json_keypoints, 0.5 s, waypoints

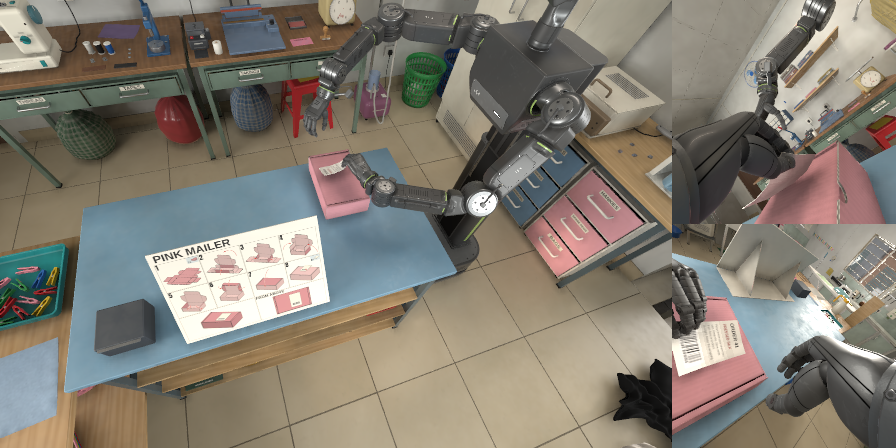R 644 -187 991, -5 9 -99, 88 47 0, 31, tips 13 18 104, 18 61 105, 4 61 105, -11 62 102, -24 63 92. L 569 -50 944, 18 -72 -67, -17 65 -74, 0, tips 13 -35 104, 17 -45 105, 3 -42 105, -11 -40 101, -23 -41 92. Base. Camera 918 670 1777, -22 -49 -84, -95 32 6
{"right": {"points": [649.6, -197.2, 1110.1, 621.5, -198.5, 990.7, 666.2, -174.5, 990.7], "thumb": [12.7, 17.6, 104.5], "index": [17.7, 61.0, 105.5], "middle": [3.6, 60.8, 105.4], "ring": [-10.7, 61.6, 102.4], "little": [-23.5, 63.2, 91.6]}, "left": {"points": [547.6, 36.7, 1024.6, 567.7, -43.2, 936.7, 571.0, -56.1, 951.6], "thumb": [12.6, -35.3, 103.9], "index": [16.7, -44.6, 104.7], "middle": [2.6, -41.8, 104.9], "ring": [-10.7, -40.1, 101.1], "little": [-23.1, -40.5, 91.8]}, "base": [0.0, 0.0, 0.000]}

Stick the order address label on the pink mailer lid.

{"right": {"points": [649.9, -197.1, 1110.0, 621.6, -198.4, 990.6, 666.5, -174.4, 990.6], "thumb": [12.8, 17.2, 104.7], "index": [17.7, 61.0, 105.8], "middle": [3.7, 60.9, 105.7], "ring": [-10.8, 61.5, 102.4], "little": [-23.5, 63.0, 91.6]}, "left": {"points": [545.8, 49.6, 995.4, 565.8, -30.2, 907.5, 569.2, -43.2, 922.3], "thumb": [13.2, -48.1, 98.9], "index": [16.6, -34.8, 100.0], "middle": [3.7, -37.5, 102.1], "ring": [-10.5, -39.5, 100.7]}, "base": [0.0, -0.1, 0.000]}
